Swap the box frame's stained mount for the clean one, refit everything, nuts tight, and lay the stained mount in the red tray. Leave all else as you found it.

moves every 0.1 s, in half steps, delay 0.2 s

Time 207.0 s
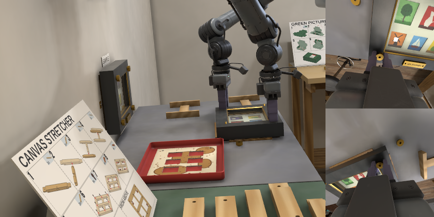C512 R548598691500600500531500595021e591506745 L581598633501600500511500599021e546481586

hold
hold
hold
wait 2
R500498500 L502496501
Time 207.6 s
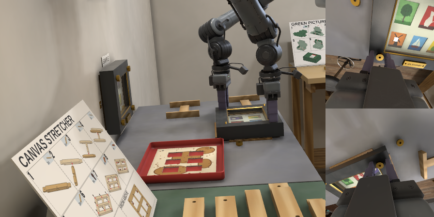C512 R548598691500600500531500595034e591506745 L580598632500600500511500599034e546481586

R500484500e494482505 L500482500
R500470500500496500500e489468507 L498468499500494500500
R497470503500474500500e491466510 L492468498500474500500
R498478506500448500500e491462510 L489476494498452499500
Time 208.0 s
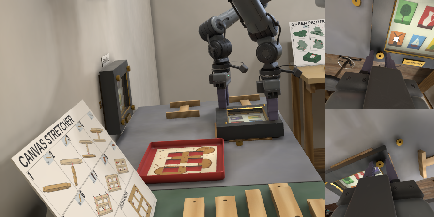C512 R548595691500600500530500595034e590502746 L580595633500600500510500600034e546479586

R499484510500422500500e493464508 L484484491498426499500
R497490516500402500500e499474508 L478492489500406500500
R499496516501394498500e501480509 L477496486500398500500
R499500516501390498500 L477498486500394500500
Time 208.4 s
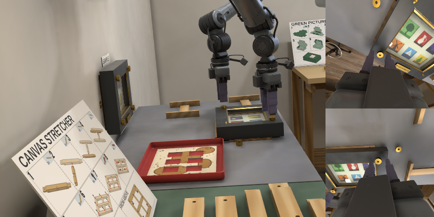C512 R547591694499600500475500597034e589495748 L577591631500600500458500591034e544480579

R497500516500390500500 L476500488499394502500
R497500516500390500500 L476502488500396500500
R497500516500390500500 L476502488500396500500
R496500513500390500500e497480503 L475500486498394499500
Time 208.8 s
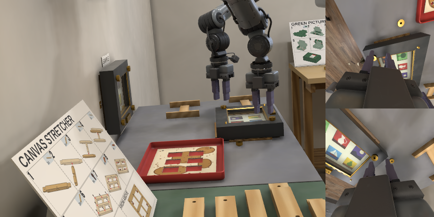C512 R547591697500600500412500547034e589492749 L572591628500600500406500533034e543486570

R497500516500390500500 L477500486500394500500
R497500516500390500500 L477500486500396500500
R499502516500390500500 L477502486500396500500
R498500514500390500500 L475502488498394499500e503514476
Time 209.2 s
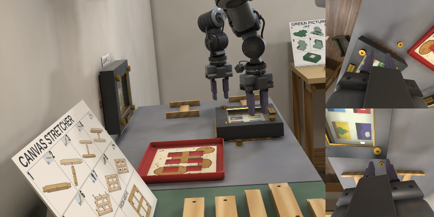C512 R546591701500600500406500466034e589489750 L566591625501600500410501456034e544491562

R497500516502390501500 L476500488498394499500e499494485
R495500515502390501500 L476500488499396502500e499494485
R499500516500390500500 L475500488499396502500
R499500516498390499500 L477500486500394500500e502502482
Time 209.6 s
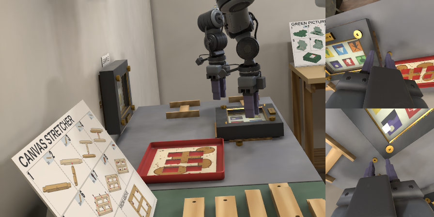C512 R546591704500600501462501407034e589486750 L561591622500600500470500405034e544492558

R497500516500390500500 L477500486500394500500e500496481
R495500515500390500500 L475502486500396500500e503506478
R498502514500390500500 L477502486500396500500e502502486
R499504516500390500500 L476504488498396499500e501498492
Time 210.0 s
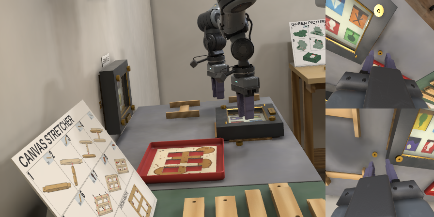C512 R545591707500600500543500410034e589482751 L555591619500600500547500412034e544493553

R497508516500394500500 L476510488500398500500e504508489
R498518514500400500500 L479518487500404500500
R499532508500424500500 L486530491500428500500
R500542506500452500500 L491542495500454500500
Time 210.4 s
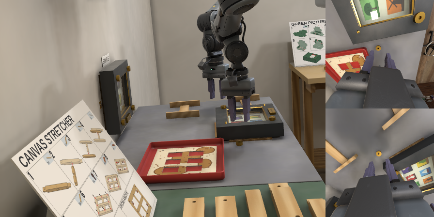C512 R544593711500600500595500468034e589480751 L551593616500600500595500469034e545495550

R499546504500476500500 L495546496500478500500
R499542502 L498542499
R500526500 L500526500500500500500
hold
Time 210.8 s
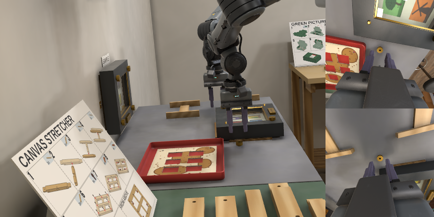C512 R544603712500600500600500491034e586484749 L549603616500600500600500491034e547502550

hold
hold
hold
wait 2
R502510501 L500510500
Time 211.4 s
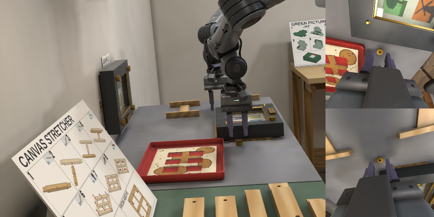C512 R544604712500600500600500490034e586485748 L549604616500600500600500491034e548502550

R502520501 L503520499
R504528501 L504528499
R502528501 L502528501
R500524500 L500524500
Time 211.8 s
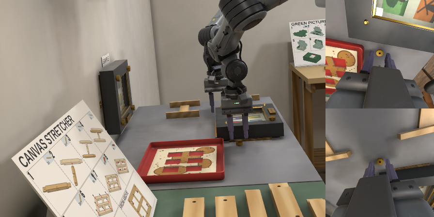C512 R545608712500600500600500490034e585487747 L550608616500600500600500491034e548504550

R500518500 L500520500
R500512500
L500502500
hold
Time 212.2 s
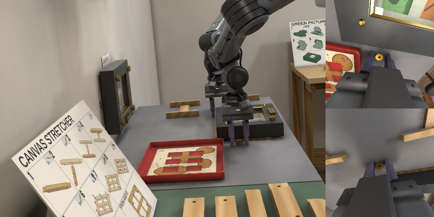C512 R545612712500600500600500490034e585489746 L550612616500600500600499491034e549507551

R500498500500498500466 L498500499500500500466
L500500500
R500500500
hold
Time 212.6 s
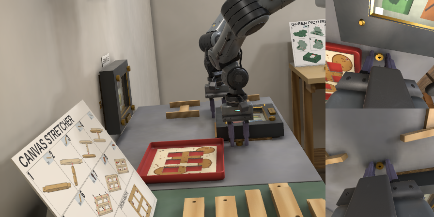C512 R545612712500600500600500491030e585489746 L550612616500600500600500491034e549507551

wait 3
L500500500
hold
hold
R500484500 L500484500
R500464500 L500464500
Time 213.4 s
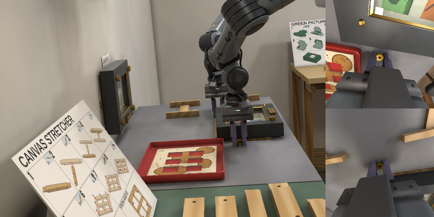C512 R545612712500600500600500491020e585489746 L550612616500600500600500491021e549507551

R498438499 L499438502e486462491
R503422499 L499422502500498500500e484454491
R509424497500502500500 L497424503500494500500e485452495
R520440490500504500500 L497438510500488500500e484450510
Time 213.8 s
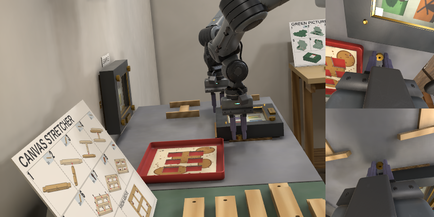C512 R545602712500600500600500491020e588483750 L550602616500600500600500491021e547500549

R544464474501508498500 L493462523500474500500e488466524
R567484460501510498500 L490484532498458499500e491480535
R582496453500512500500 L487498540498450499500e493488548
R589500451500512500500 L486500544500446500500e497498541
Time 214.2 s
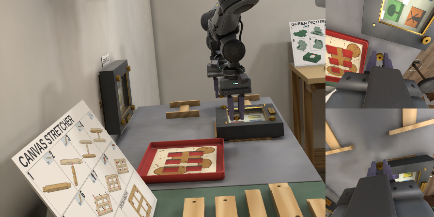C512 R552590708500600500599500487020e592479754 L548590619500600500600500506021e544492553

R590500449500514500500 L484498545502444501500e501508536
R588502448500514500500 L484500543500446500500e502504540
R583502451498512499500 L485502541500450500500e501496544
R575502457498510499500 L486502538502454501500e501498536
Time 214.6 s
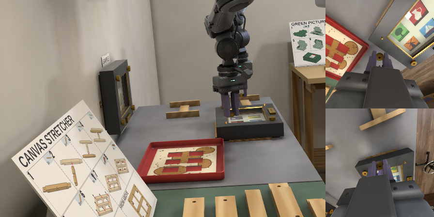C512 R571590696499600500597501477020e594482754 L545590629500600500589500546021e544492563

R551510470500508500500 L492510525502468501500
R529516482 L496516513500482500500
R511512491 L498512506500492500500
R503504499
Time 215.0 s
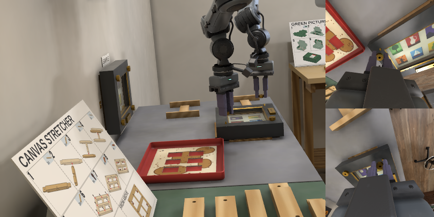C512 R585592688499600500595501470020e592486752 L543592635500600500572500569021e545493569

hold
hold
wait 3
R500502500500484500500 L497500501500492500500
R500502500500464500500 L497502501500482500500
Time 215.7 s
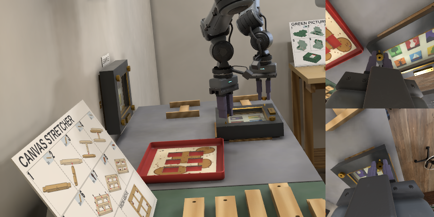C512 R586593688499600500595501470020e592486752 L543593636500600500571500571021e545494569

R500504500500440500500e504506501 L500506500500472500500
R499508502501418498500 L500508500500464500500
R499508502501406498500 L500508500500458500500
R497508501500406500500 L497508501500458500500
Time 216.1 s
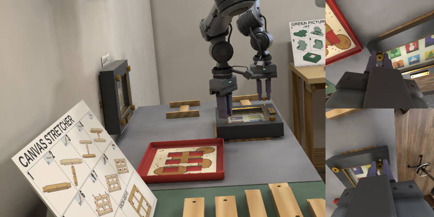C512 R586594688500600500600500504020e592487752 L542593636500600500558500581021e545496569

R499508502500420500500 L497508501500464500500
R500508500500440500500 L500508500498474499500
R498508499500466500500 L500508500500486500500
R500508500500486500500 L500508500500494500500
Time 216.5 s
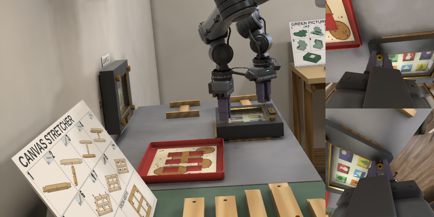C512 R585595688500600500577500563020e591487752 L542595636500600500532500595021e546500569

R502510501 L501510498
R502510501 L500510500
hold
R500504500
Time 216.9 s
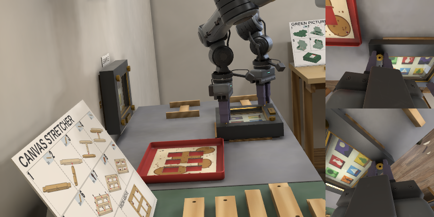C512 R585597688500600500570500571020e591488751 L542597636500600500528500596021e547501569

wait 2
R500504500500548500500 L500504500500548500500e496482507
R500504500500596500500 L500504500500596500500
R500504500500612500500 L500504500500612500500
R500504500500614500500 L500504500500612500500e492466518
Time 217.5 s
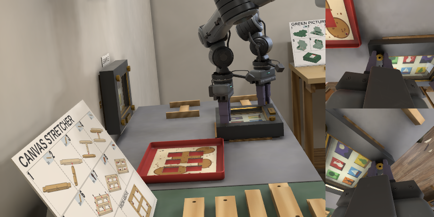C512 R585597688500600500585500553020e592489752 L542597636500600500551500586021e546498570

R500504500500614500500 L500504500500614500500
R500504500500614500500e508510502 L500504500502614501500
R500504500500616500500 L500504500502614501500
R498504499500616500500 L500504500500614500500e497462522
